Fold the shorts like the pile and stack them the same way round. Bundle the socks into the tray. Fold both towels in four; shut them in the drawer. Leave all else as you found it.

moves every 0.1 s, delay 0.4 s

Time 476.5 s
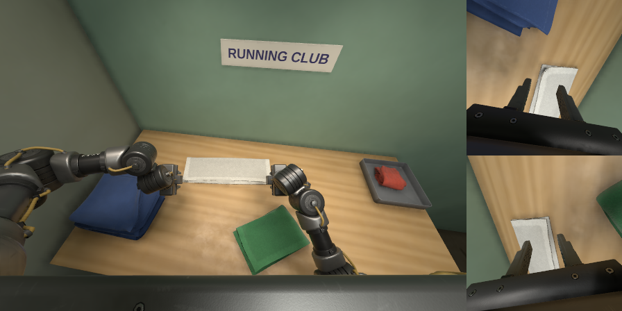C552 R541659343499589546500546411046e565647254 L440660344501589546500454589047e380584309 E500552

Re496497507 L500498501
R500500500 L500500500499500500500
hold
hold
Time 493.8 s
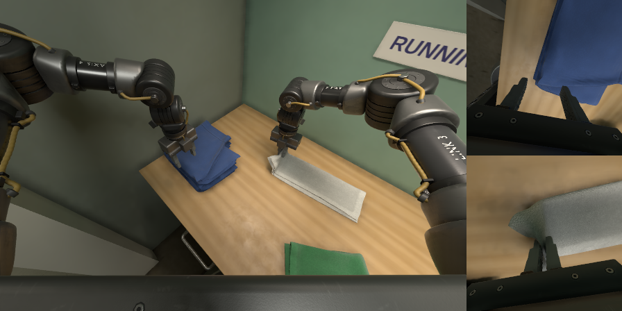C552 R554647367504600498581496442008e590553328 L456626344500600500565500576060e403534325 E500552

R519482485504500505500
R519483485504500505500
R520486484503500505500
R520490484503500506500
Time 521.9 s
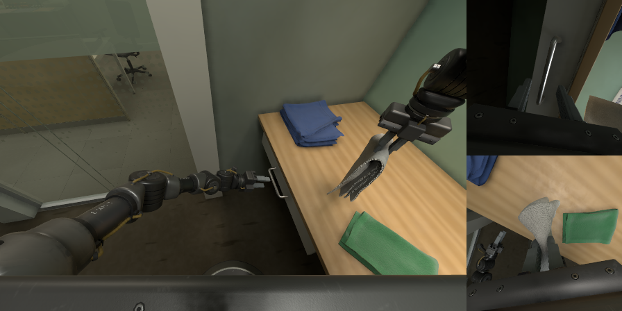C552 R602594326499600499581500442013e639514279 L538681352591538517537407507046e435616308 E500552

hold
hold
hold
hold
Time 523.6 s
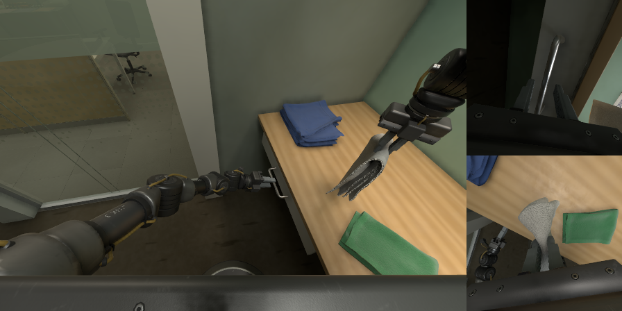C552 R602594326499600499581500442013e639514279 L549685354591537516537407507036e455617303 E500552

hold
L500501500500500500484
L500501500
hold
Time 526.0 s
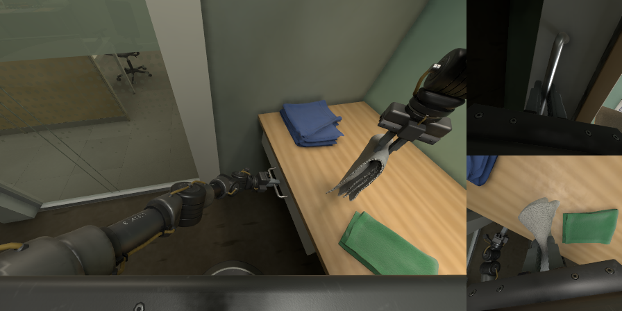C552 R602594326499600499581500442013e639514279 L553687354591537517536407507012e463617300 E500552

L493501499
L494501499
hold
hold
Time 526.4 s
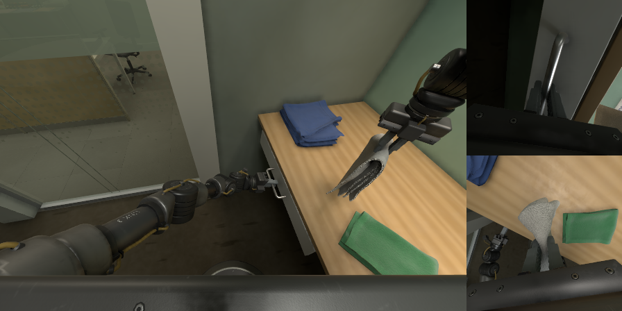C552 R602594326499600499581500442013e639514279 L551687354591537518537407507012e458618302 E500552

hold
hold
L498501500
L495501499
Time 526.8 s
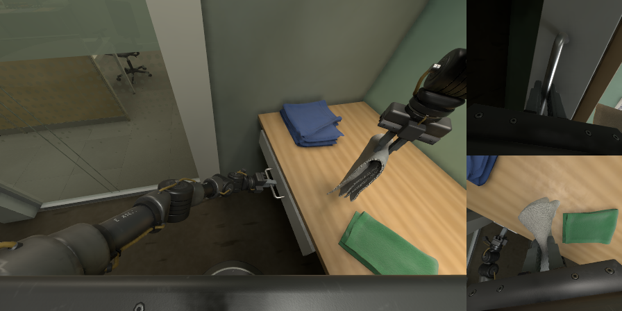C552 R602594326499600499581500442013e639514279 L550687354591537518536407507012e456618302 E500552

L491501498
L486501497
L481501496
L478501495
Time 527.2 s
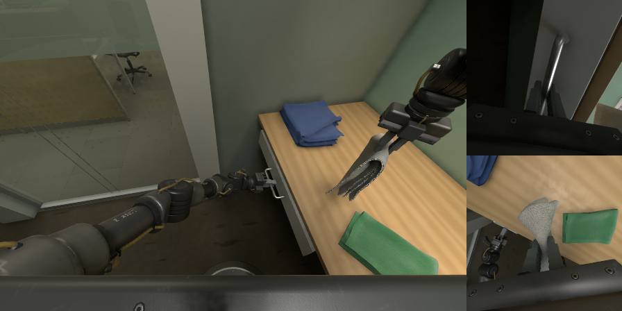C552 R602594326499600499581500442013e639514279 L549687354591537517536407507012e455618302 E500552

L478501495
L478501496
L479501496
L479501496
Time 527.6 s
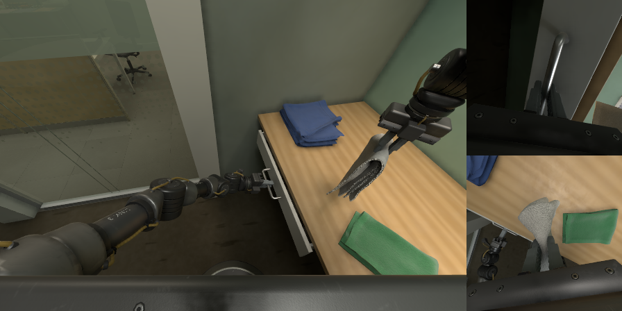C552 R602594326499600499581500442013e639514279 L544687353591537518537407507012e445619304 E500552

L479501496
L478501496
L478501496
L479501496
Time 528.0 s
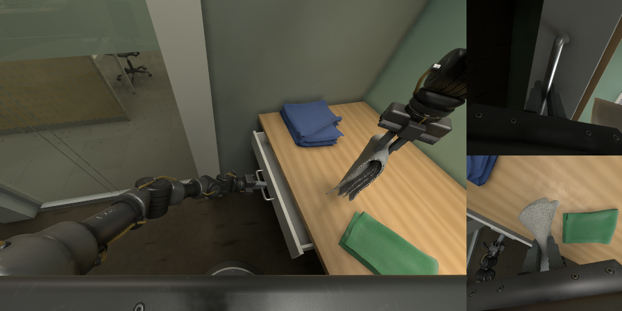C552 R602594326499600499581500442013e639514279 L536687351591537518537407507012e435619305 E500552

L479501496
L479501496
L479501496
L479501496
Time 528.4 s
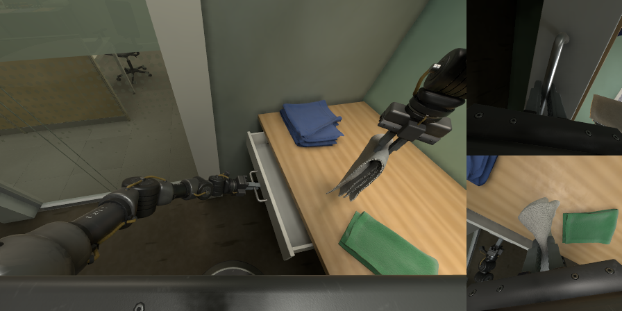C552 R602594326499600499581500442013e639514279 L528687350591537518536407507012e426619305 E500552

L479501496
L479501496
L479501496
L478501496
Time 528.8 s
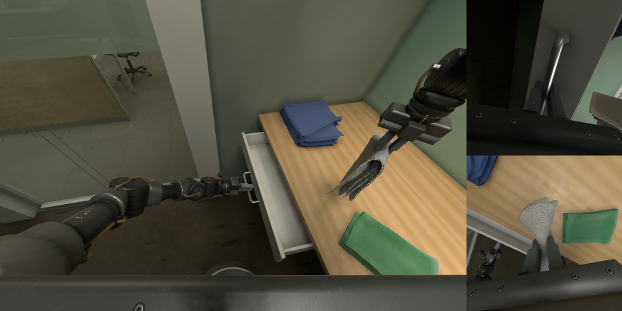C552 R602594326499600499581500442013e639514279 L520687348591537518537407507012e418618304 E500552

L479501496
L483501497
L488501498
L493501499
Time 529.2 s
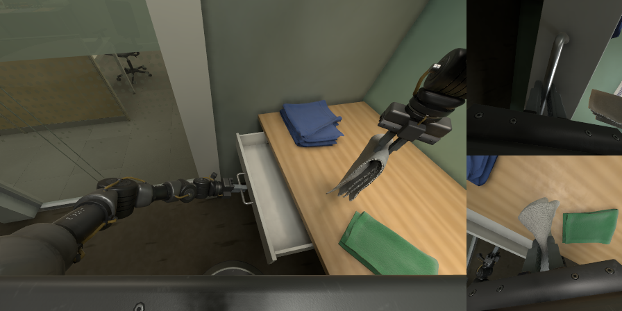C552 R602594326499600499581500442013e639514279 L511687346591537518536407507012e411617303 E500552

hold
hold
hold
hold
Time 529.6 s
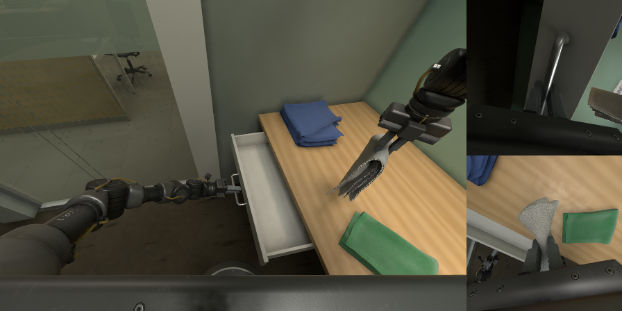C552 R602594326499600499581500442013e639514279 L506687345591537518537407507012e406617302 E500552

L498501500
L496501499
L494501499500500500500
L493501499
L493501499
L493501499
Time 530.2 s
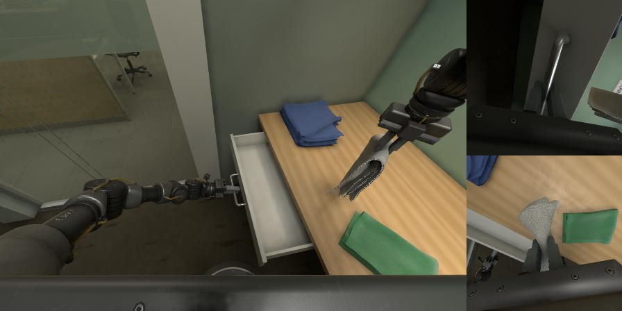C552 R602594326499600499581500442013e639514279 L505687345591537518536407507012e406617302 E500552

L493501499
L493501499
L493501499
L493501499
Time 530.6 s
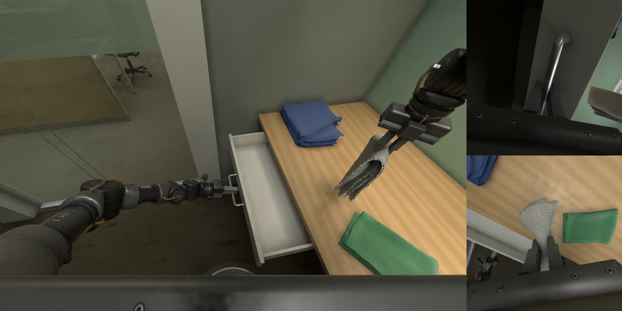C552 R602594326499600499581500442013e639514279 L502687345591537518536407507012e404616302 E500552

L493501499
L493501499
L493501499
L493501499
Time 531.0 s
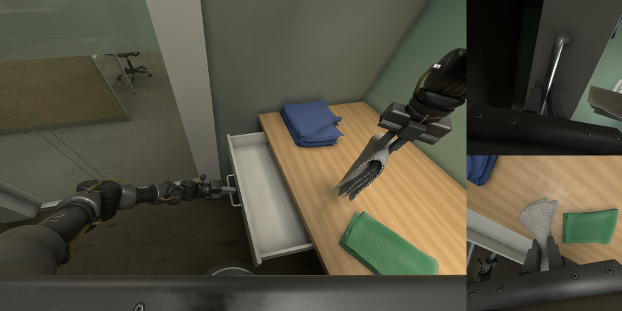C552 R602594326499600499581500442013e639514279 L500687344591537518536407507012e402616301 E500552

L493501499
L493501499
L493501499
L493501499
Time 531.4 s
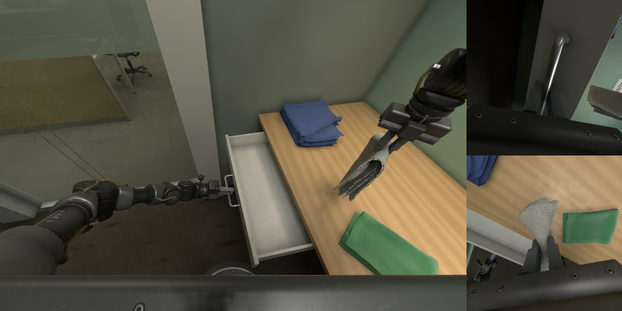C552 R602594326499600499581500442013e639514279 L497687344591537518536407507012e400615300 E500552

L492501499
L492501499
L493501499
L493501499
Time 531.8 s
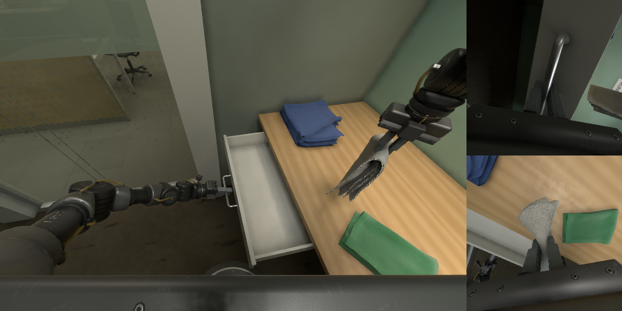C552 R602594326499600499581500442013e639514279 L495687343591537518536407507012e398615300 E500552

L493501499
L493501499
L493501499
L493501499
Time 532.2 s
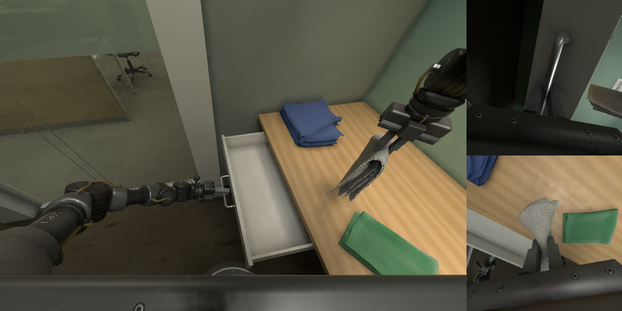C552 R602594326499600499581500442013e639514279 L493687343591537518536407507012e396615299 E500552

L493501499500501500500
L493501499
L493501499
L493501499
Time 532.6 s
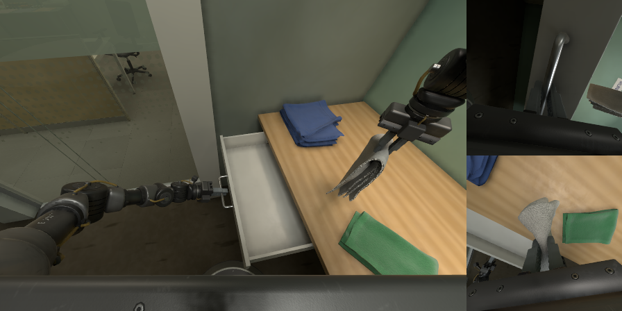C552 R602594326499600499581500442013e639514279 L490687342591537518536407507012e394614299 E500552

L492501499
L493501499
L494501499
L496501500
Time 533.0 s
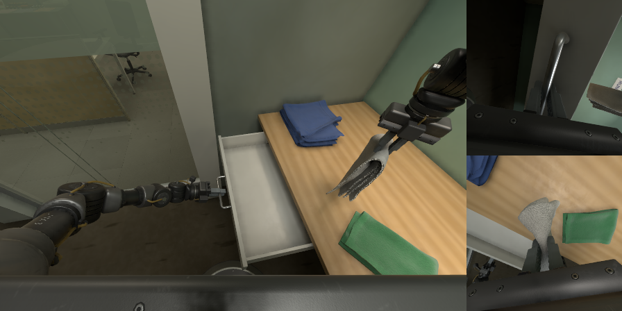C552 R602594326499600499581500442013e639514279 L488687342591537518536407507012e393614298 E500552

hold
hold
hold
R495501503500496500500
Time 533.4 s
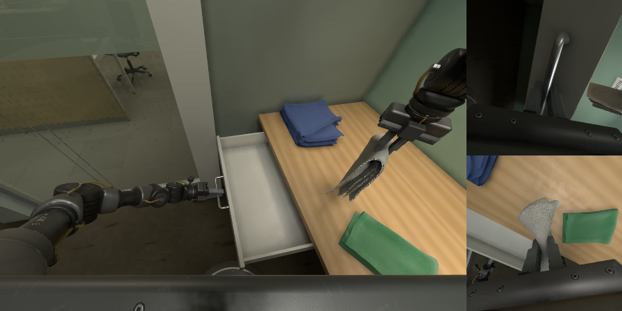C552 R602594326499600499581500442013e639514279 L486687342591537517536407507012e391613297 E500552

R490501507501493500500
R484501512501488499500
R481501515501485499500
R478500516501483500500
R477501516502483500500
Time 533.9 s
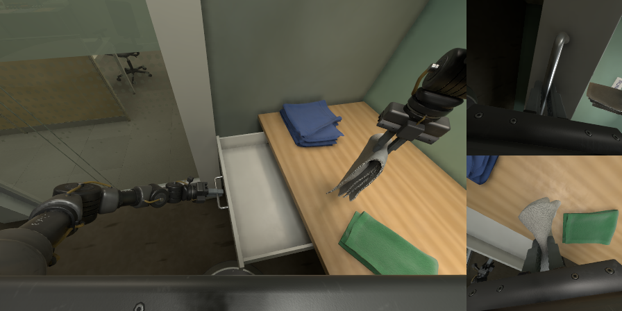C552 R600594328499600500584500446013e637514281 L485687342591537517536407507012e391613298 E500552

R478501516502483500500
R478501516502482500500
R478501516502482500500
R478502516502483499500
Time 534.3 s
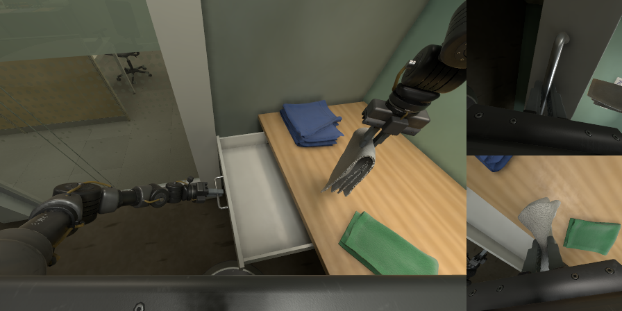C552 R592594334500600501594500465013e631511288 L486687342591537517536407507012e392613297 E500552

R478502516501484499500e479493516
R478501516501483499500
R478501516502482500500
R478502515502483500500
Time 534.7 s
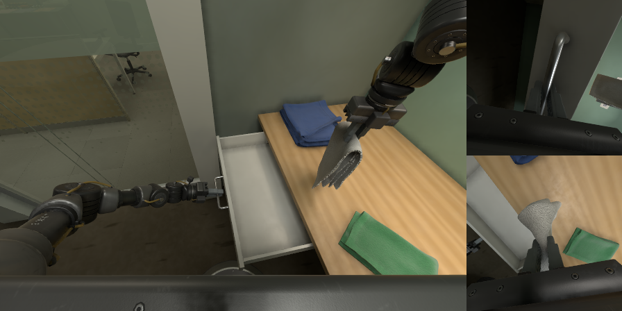C552 R584595340500600504599500488013e624510295 L486687342591537517537407507012e391613298 E500552

R479502516502483500500
R478502516502483500500
R478502516502483500500
R478502515501483499500
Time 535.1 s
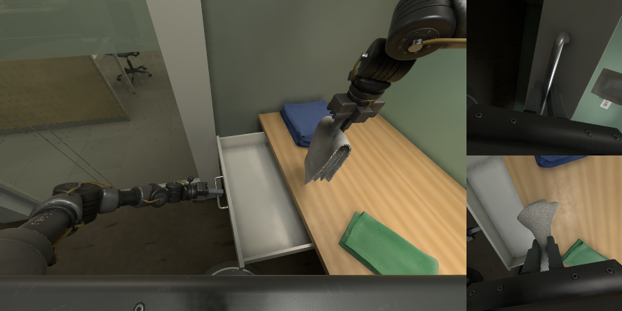C552 R575595347500600505599499512013e616508301 L486687342591537517537407507012e391613298 E500552

R478502515501482499500
R478502515502482499500
R478502515502483499500
R478502515502483499500e477497510
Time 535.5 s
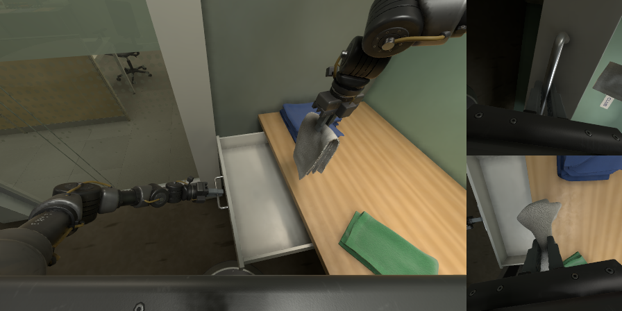C552 R566595353499600507594498535013e609508307 L486687342591537517537407507012e391613298 E500552

R477503515502483498500
R476503514503483498500
R474504514503483498500
R474504514503483498500
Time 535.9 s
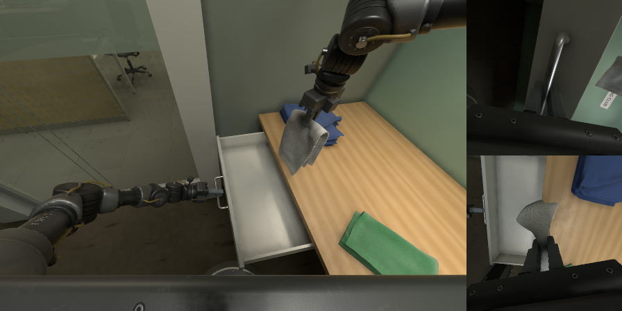C552 R557596359499600509582496556013e600507311 L486687342591537517537407507012e391613298 E500552

R475504514503483498500
R474504513503483498500
R475504513502483498500
R475505513502483498500
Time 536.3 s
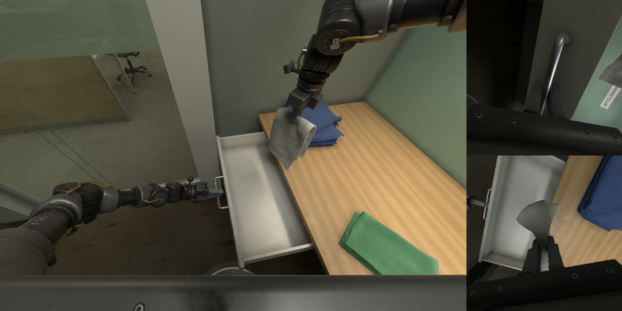C552 R547597365499599512567492574013e590507315 L486687342591537517537407507012e391613298 E500552

R476506514502483498500
R477506514503483498500
R478507514503483498500
R479507514503483498500e482510507
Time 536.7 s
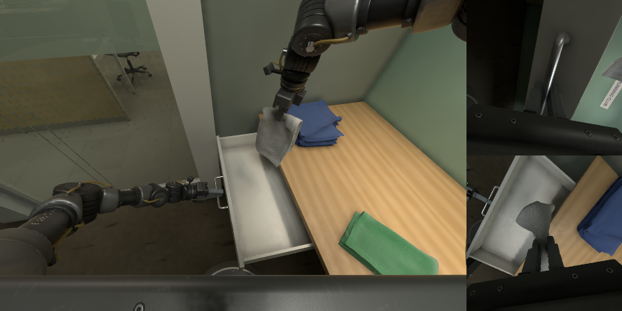C552 R537599371499599515548488587013e580508319 L486687342591537517537407507012e391613298 E500552

R482508515503483498500e483511507
R484508516503483498500e484511506
R487508516502483498500e485512506
R488509517502484498500e488515507
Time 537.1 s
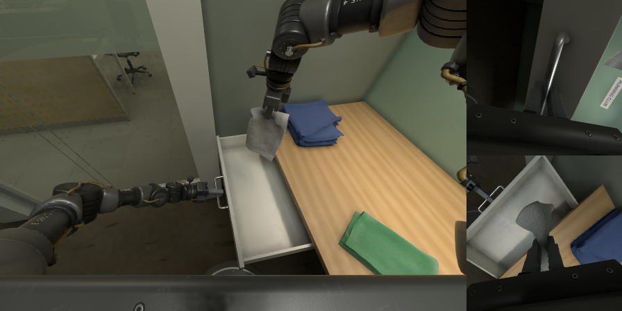C552 R528601376498598518526483595013e571511322 L486687342591537517537407507012e392613298 E500552

R490512517503488499500
R492517518504492499500
R492522518504494499500
R492526518504494499500e490527509
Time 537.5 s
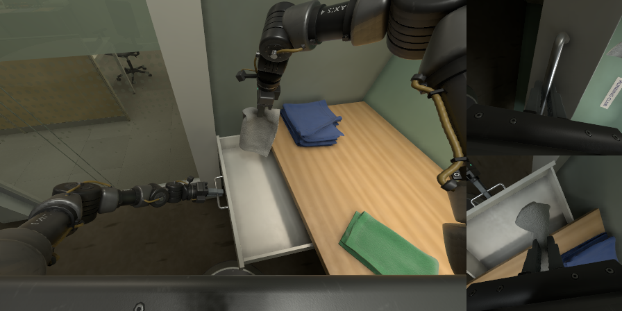C552 R523604383496598520503481598013e564516324 L486687342591537517537407507012e391613298 E500552

R493532518504494499500
R494536518504494499500
R494538518505494499500e490535507
R495537518505495500500e491538507
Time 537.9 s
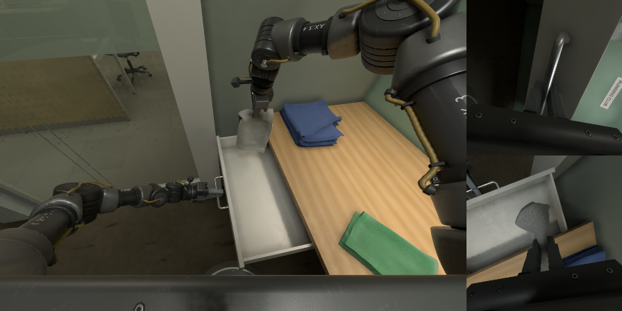C552 R519612390496597524493476597013e559525327 L486687342591537517537407507012e392613298 E500552

R496533515504496500500
R498524512503497500500
R498514506
R499505502501499500500
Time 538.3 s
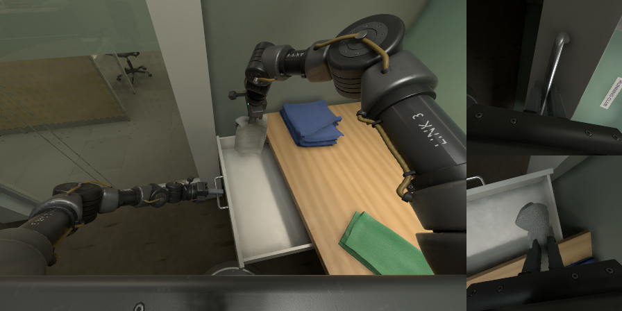C552 R517627397495596528485471595013e555539330 L486687342591537517537407507012e391613298 E500552

hold
hold
hold
hold
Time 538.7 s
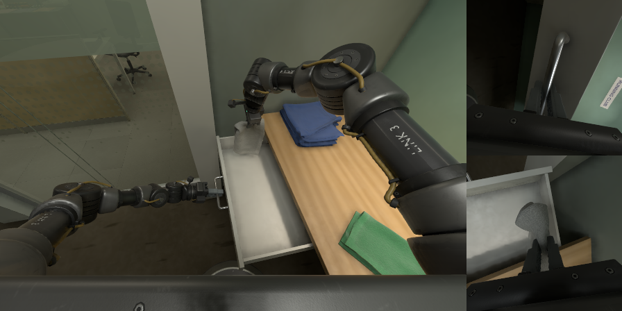C552 R516634400494595530483469594013e553545331 L486687342591537517537407507012e392613298 E500552

hold
hold
hold
hold
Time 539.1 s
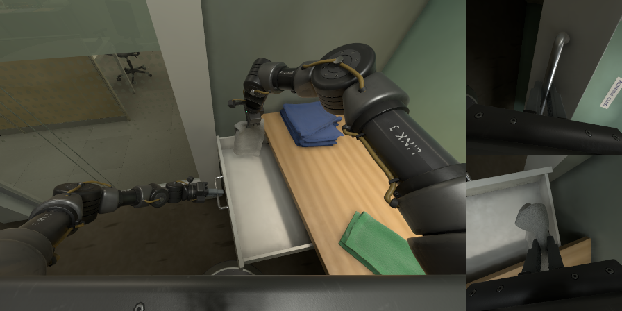C552 R516634400494595530483469593013e553545331 L486687342591537517537407507012e392613298 E500552

hold
hold
hold
hold
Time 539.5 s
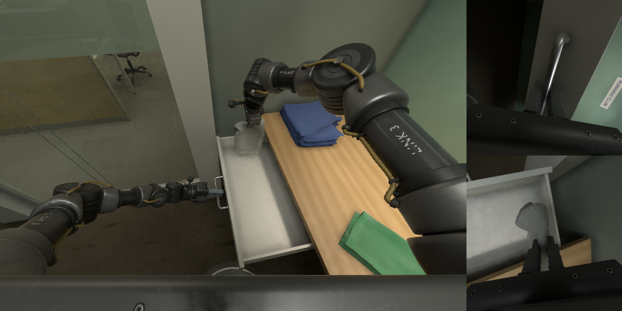C552 R516634400494595530483469593013e553545331 L486687342591537517537407507012e392613298 E500552

hold
hold
hold
hold
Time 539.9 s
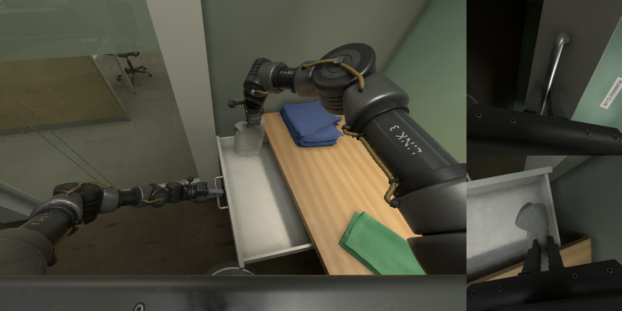C552 R516634400494595530483469594013e553545331 L486687342591537517537407507012e392613298 E500552

hold
hold
R500504500
R500508499
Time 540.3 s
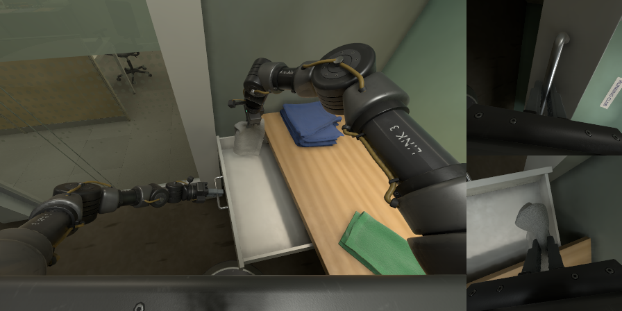C552 R516634400494595530483469594013e553545331 L486687342591537517537407507012e392613298 E500552

R500512498501499500500
R501514497502499500500
R501513496
R501511494
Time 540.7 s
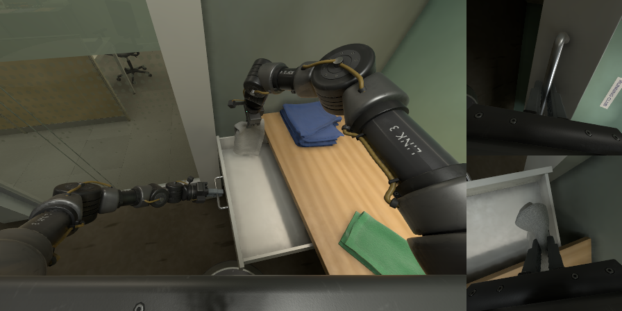C552 R516635400494595530483469593013e553546331 L486687342591537517537407507012e392613298 E500552

R501509491501500500500
R502509488
R503508486502500500500
R503507485
